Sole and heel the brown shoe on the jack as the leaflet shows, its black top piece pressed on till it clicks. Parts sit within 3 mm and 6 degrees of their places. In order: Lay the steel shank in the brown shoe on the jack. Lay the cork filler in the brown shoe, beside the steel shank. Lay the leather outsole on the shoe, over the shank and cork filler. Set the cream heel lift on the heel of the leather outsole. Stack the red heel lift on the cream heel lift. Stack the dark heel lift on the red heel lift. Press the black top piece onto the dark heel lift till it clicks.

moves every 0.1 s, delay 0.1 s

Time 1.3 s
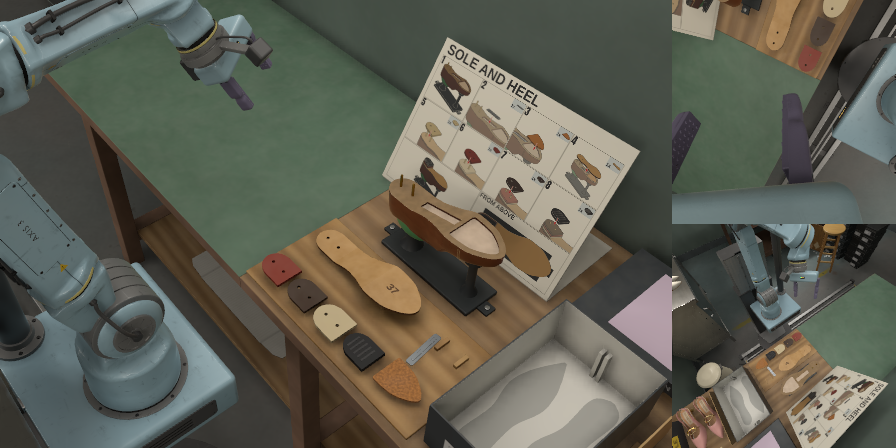C547 R473673465547588501473516405072e399632401

hold
B500502497
B500508489
B500515479
B500523468
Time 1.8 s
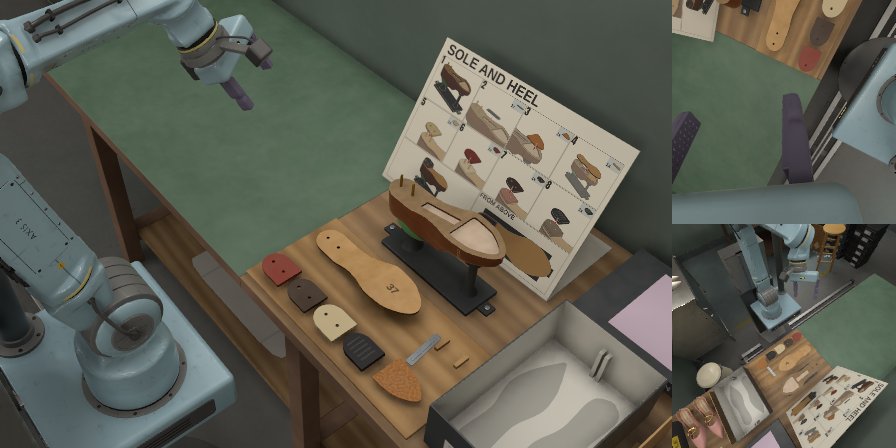C547 R473673465547588500470516406072e397632404

B499531458
B498538449
B496543442
B493548435
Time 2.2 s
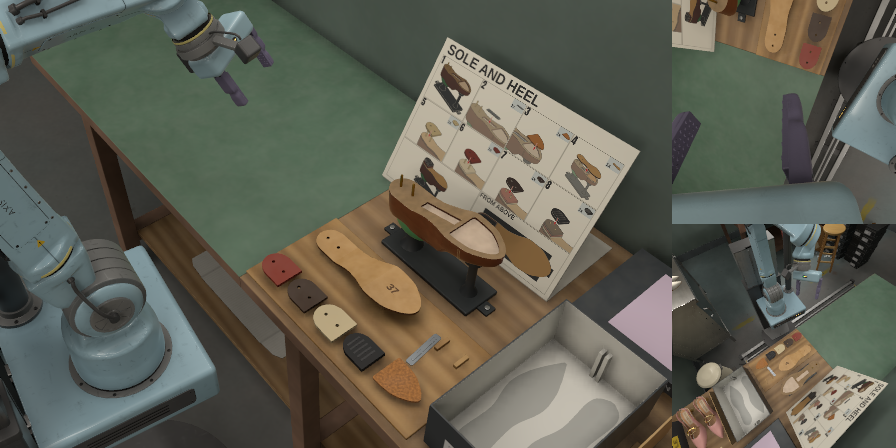C547 R470673467547588493456516412072e385632418

B491553429
B487556425
B483556422
B480556421
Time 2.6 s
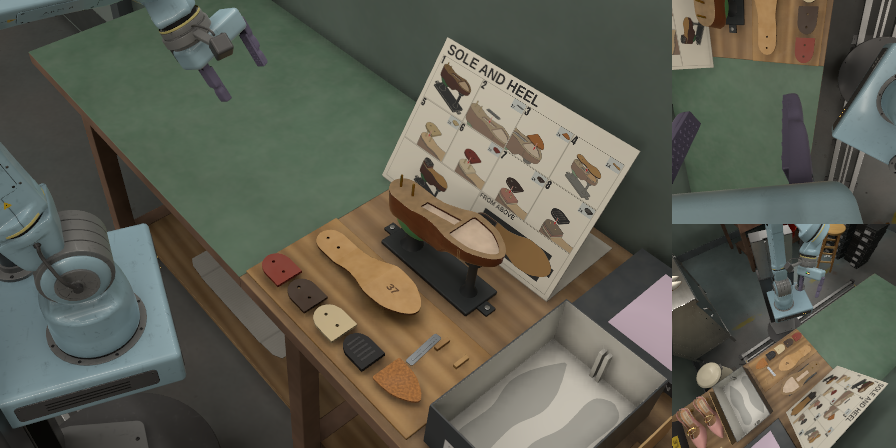C547 R462673469544588483437516424072e369632441

B477555423
B474553424
B472547427
B472541432
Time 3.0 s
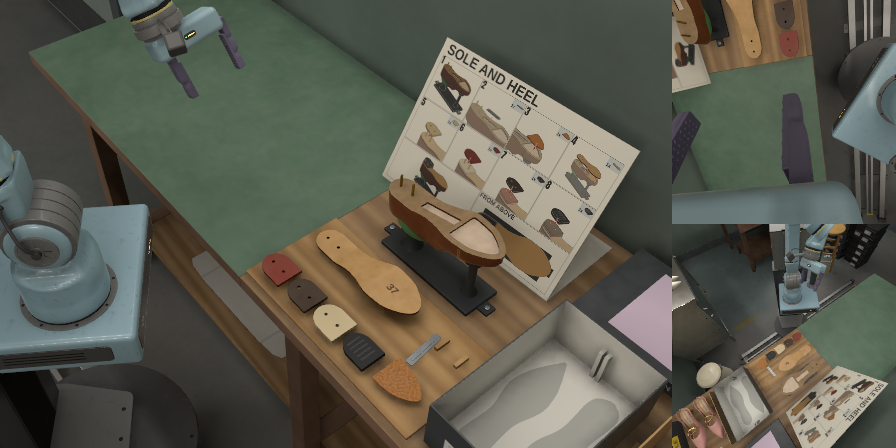C547 R450673470539588473421516441072e352632464

B474536439
B476530446
B478524455
B482518465
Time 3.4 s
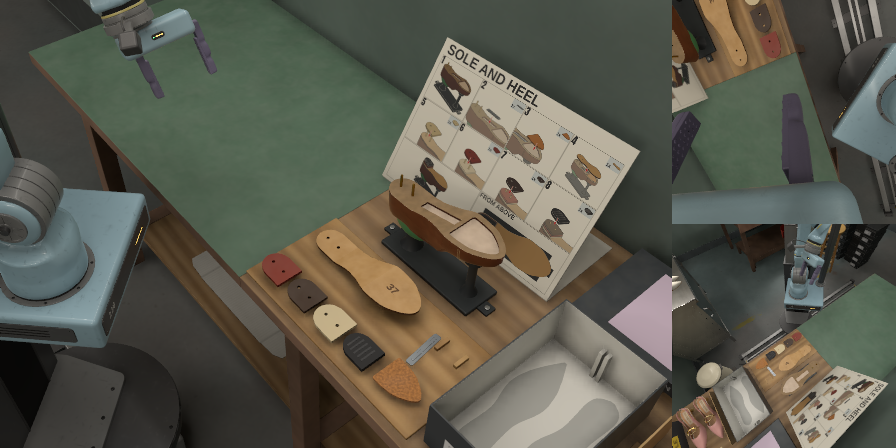C547 R439673470533588467412516455072e342632480

B487512475
B493507485
hold
hold
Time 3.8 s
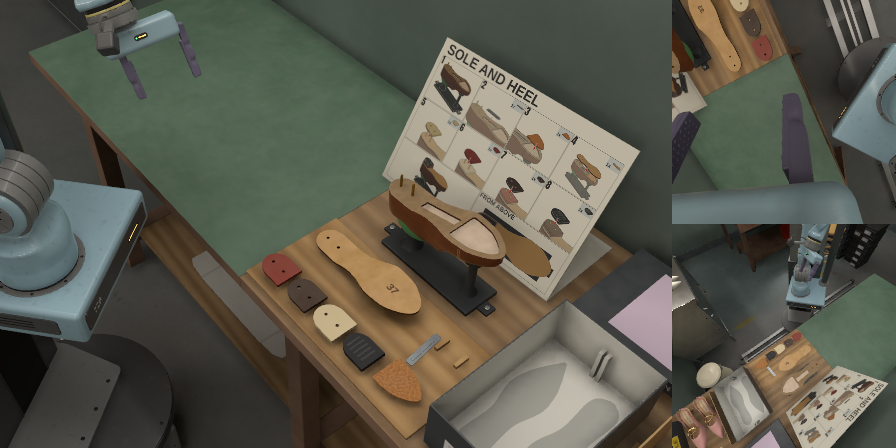C547 R435673470532588465410516459072e339632485

hold
hold
hold
hold
R500501500
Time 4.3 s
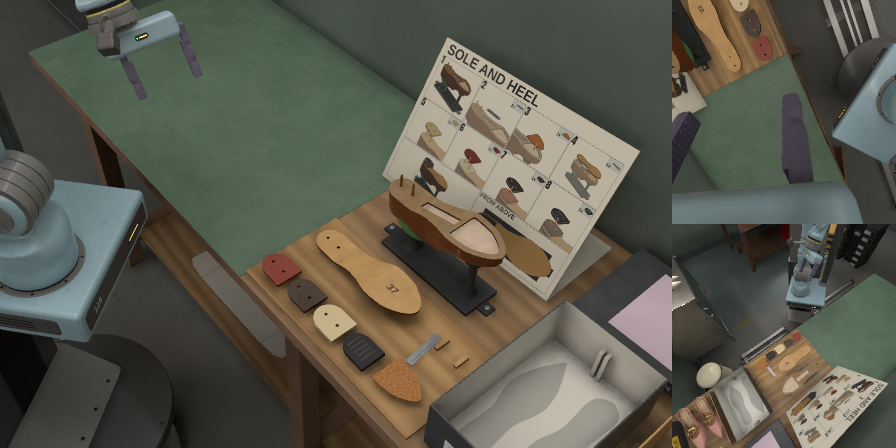C547 R436673470532588465410516459072e339632485

R500507500e500507500
R500515500e500516500
R500520500e500521500
R500520500e500521500
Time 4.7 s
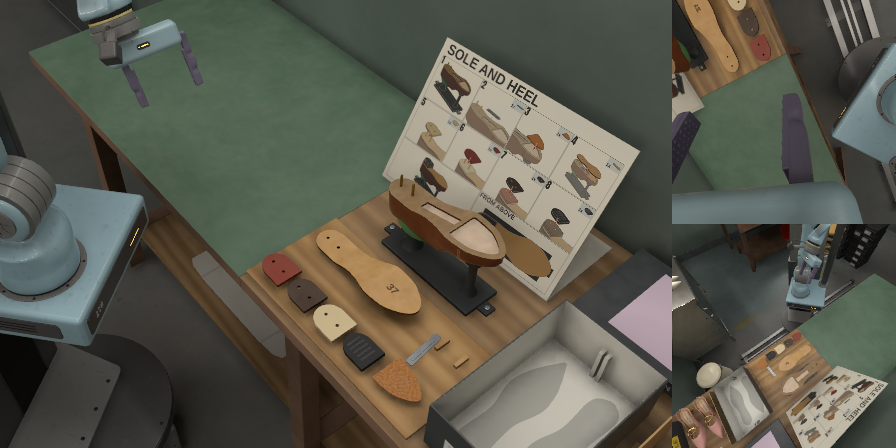C547 R435679470532588465410516459072e339638485

R500516500e500518500
R500509500e500510500
hold
R500500500
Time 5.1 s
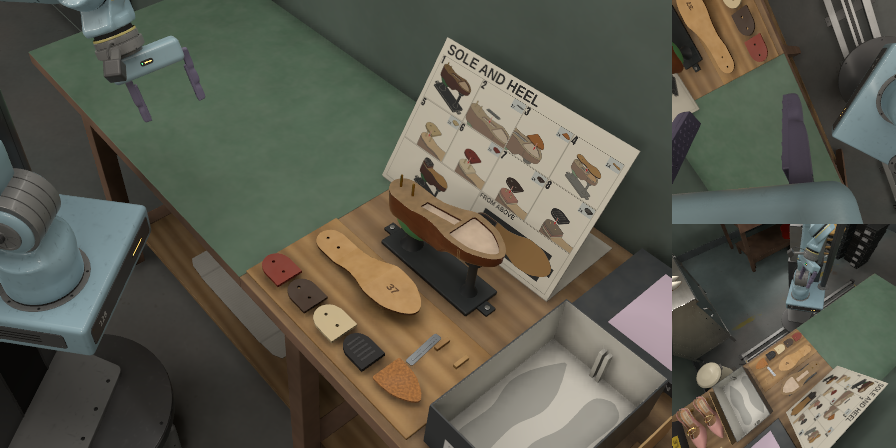C547 R435684470532588465410516459072e339643485

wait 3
R501500500
R503501501501501499500
R506501502502501499500
R508502502502501499500
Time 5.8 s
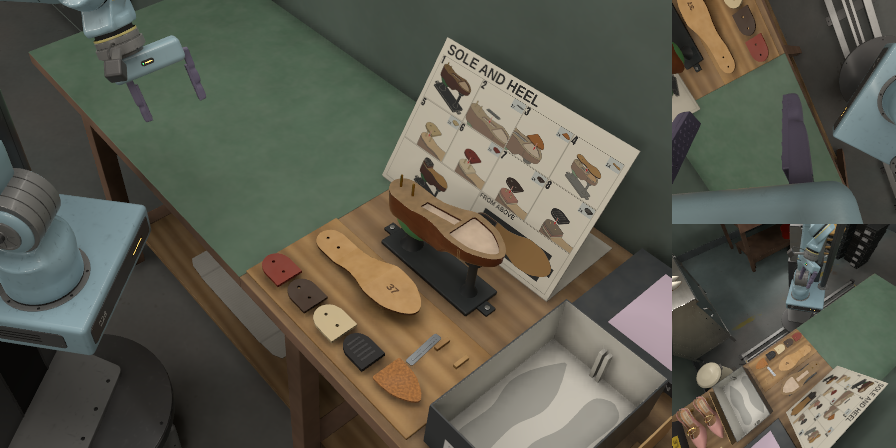C547 R436684470532588466410517460072e340642485

R511502503503502498500
R513502504504502497500
R516503505505503497500
R518504505505503497500
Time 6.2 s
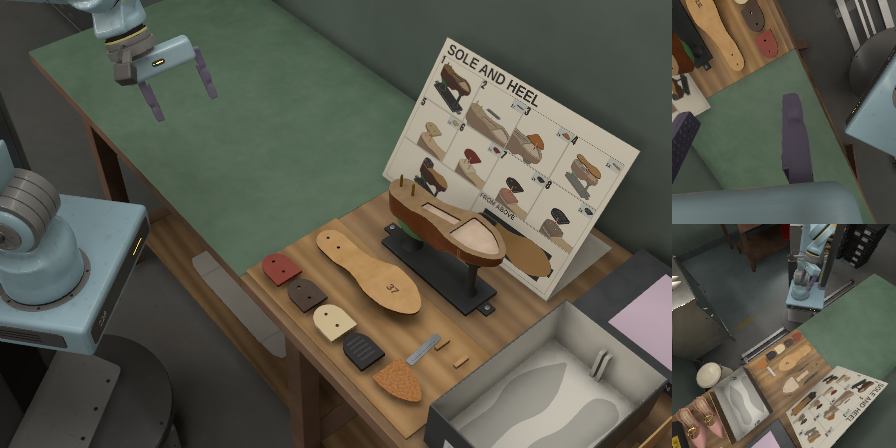C547 R441685471534589469410522463072e344641484

R521505506506504496500
R523505506507505496500e518496501
R525506507509505496500e520496501
R527506508510506495500e522497499
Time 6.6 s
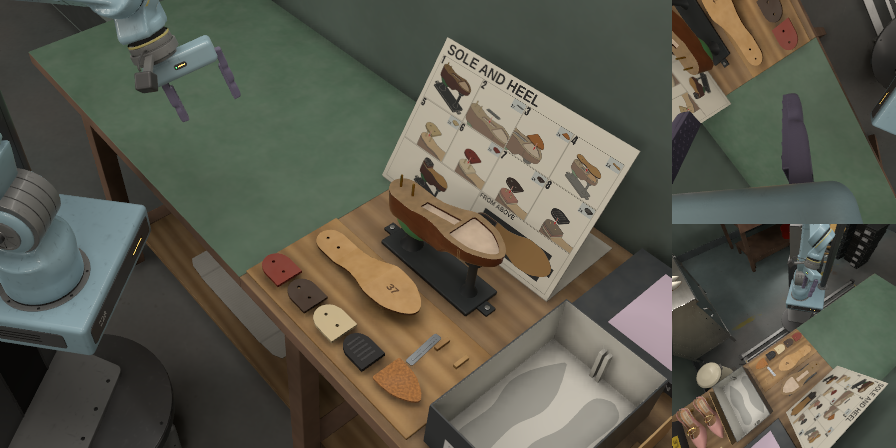C547 R451687474537590476409530472072e353639484

R529507507510507495500
R532508508511507495500
R534509508512508494500
R535509508513509494500
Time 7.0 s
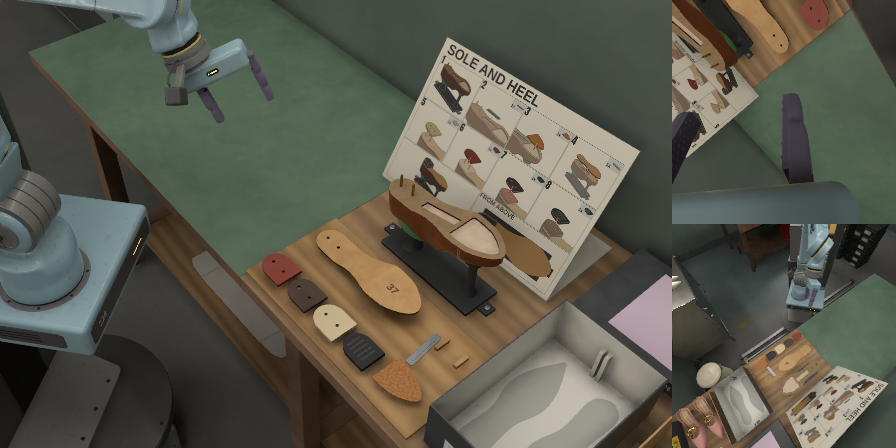C547 R464690477542590486409540488072e364638482

R537509508515510494500
R538511506516511494500
R539511505516513494500
R541511505518514494500
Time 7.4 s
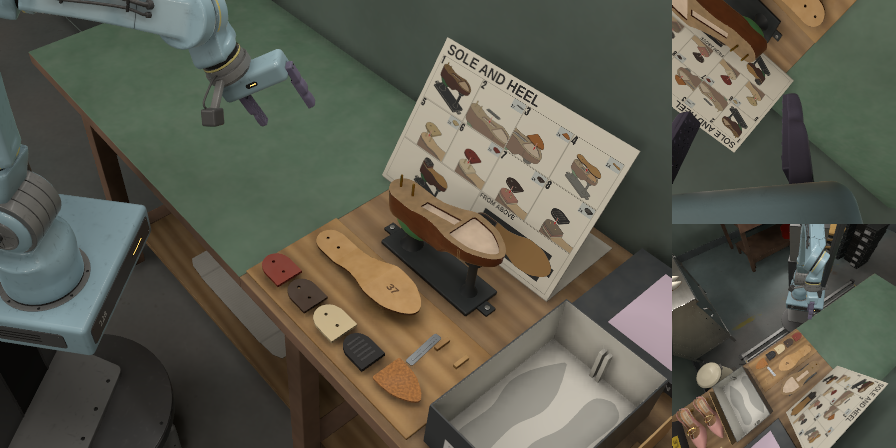C547 R481694481549587499413548512072e378639478

R543511505520515493500
R545510506522516493500e534506486
R547507509526518493500e535508483
R546502510529519493500e532509483
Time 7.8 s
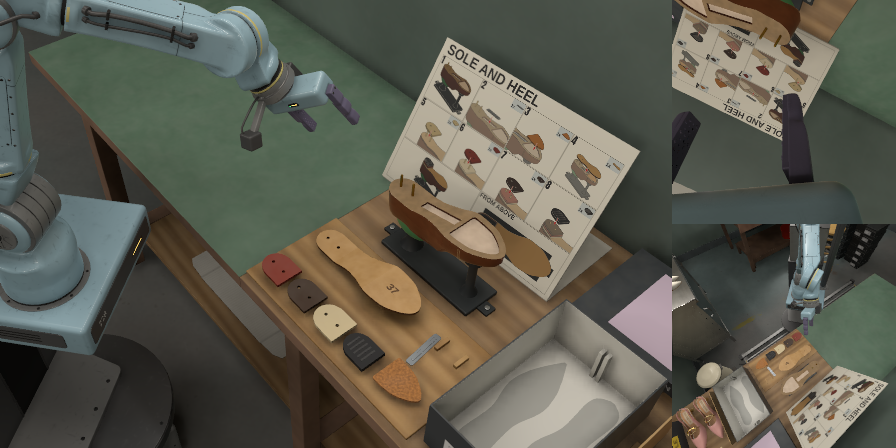C547 R500699483558580513425547547072e393641473

R546499511531521493500e531511484
R546498506532522494500e531512483
R544498501533523494500e530514482
R544498495535524495500
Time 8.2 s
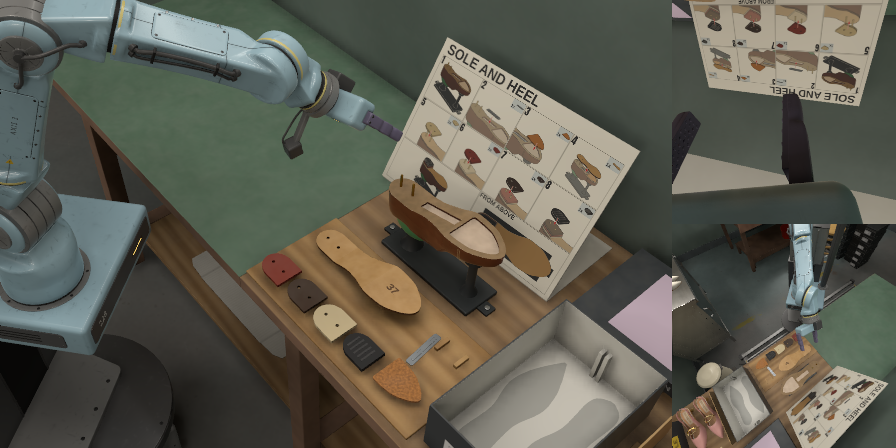C547 R521699487572565526450521584072e407647466

R543498489536525496500
R541499483537526498500
R538500480537526498500
R535500480535525498500
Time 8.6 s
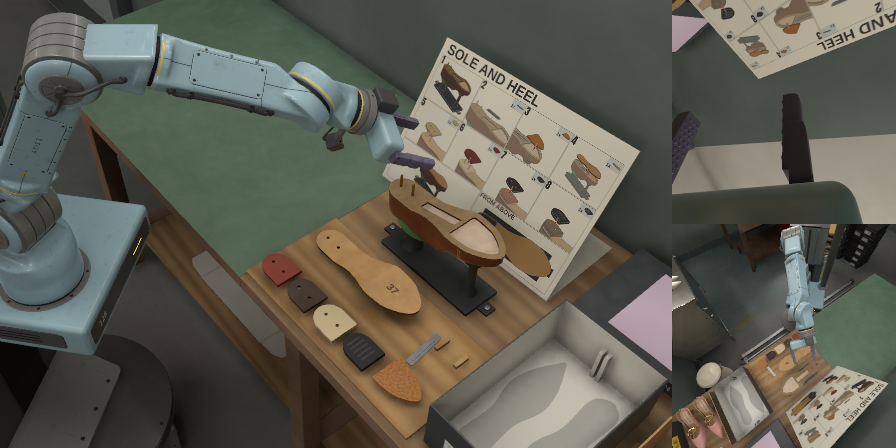C547 R539698481585546526486472595072e420655457

R530499483534523498500
R526498487532522498500
R523500485531522500500
R520504486531521501500e517518487
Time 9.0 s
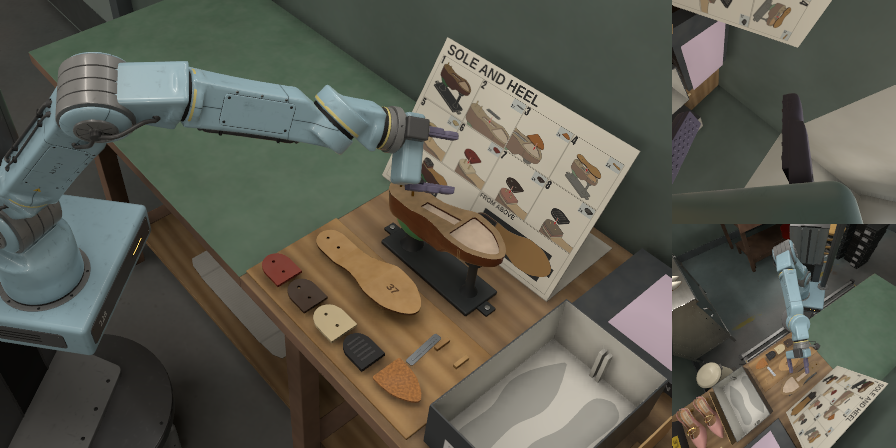C547 R551698475593534516511433574072e426661451

R516508484530521502500e516520483
R514512480530521504500e515520484
R511511481528520505500e514519487
R510508477523520505500e513518488
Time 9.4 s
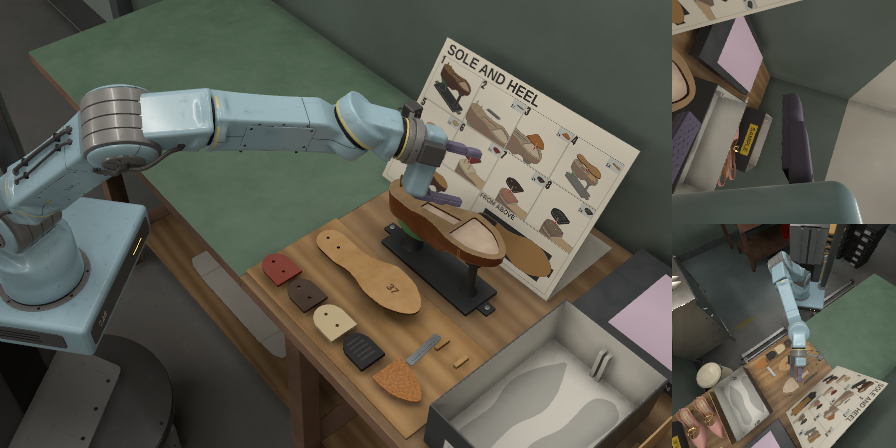C547 R559702467594534499533408522072e435671444

R507504472519519505500e511517488
R505502469517518506500e509517488
R501503468515516507500e508516488
R499507470515515509500e507516488
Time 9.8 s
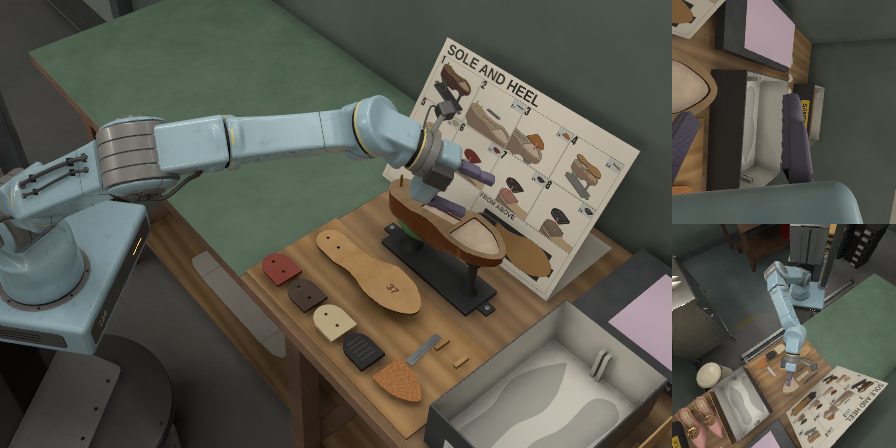C547 R562704455588544484542411485072e439678439

R496510472515513510500e507517488
R494511475516511511500e506517488
R492512477516509511500e505516488
R490513480516507512500e504515489
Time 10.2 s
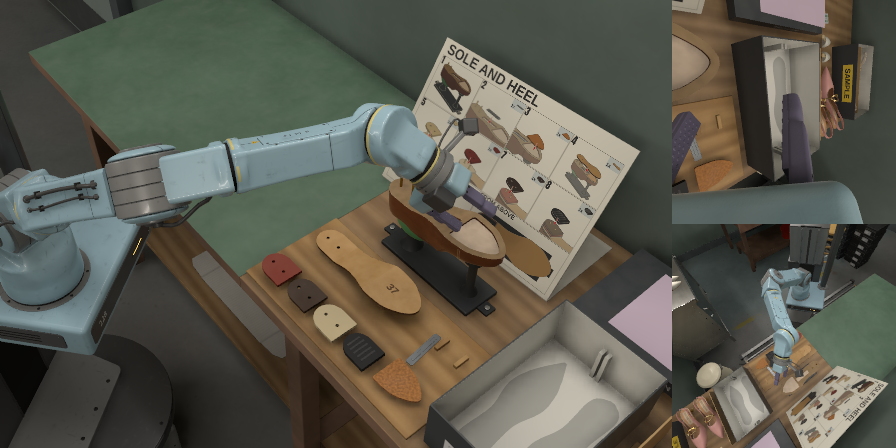C547 R559708443577561481549425456072e442686434

R489514484516505512500e504515490
R489512486515504511500e504515490
R488511487514503510500e503514490
R488511490515501509500
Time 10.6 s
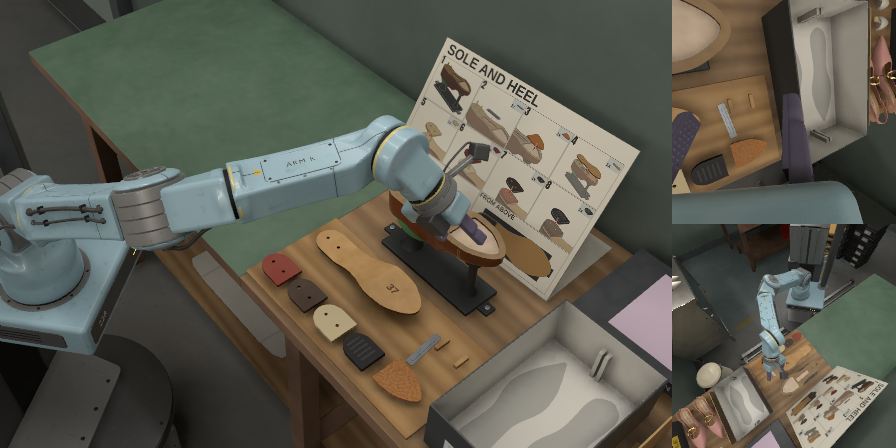C547 R555713436564577492556447437072e443692429

R488510491515500509500
R489507492513499508500
R489506493512498507500
R489506493512498506500
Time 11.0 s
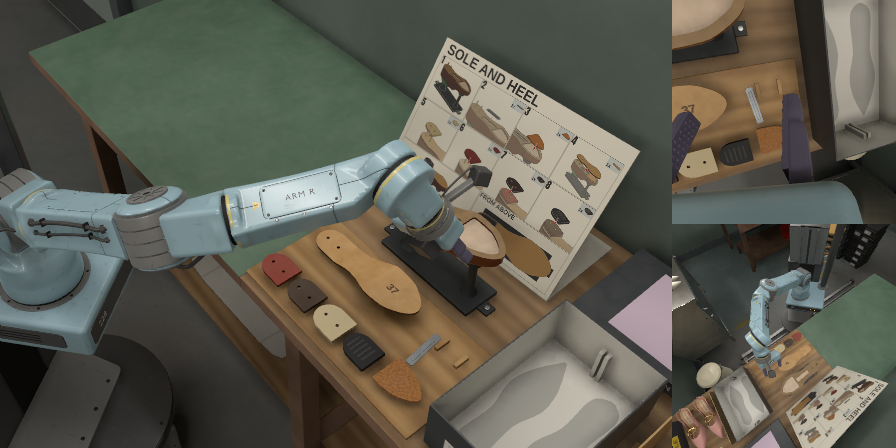C547 R549717432553584510562469428072e444697426

R490505494512498505500
R491504495510497504500
R491503496509497504500
R492503495508498503500e501510494
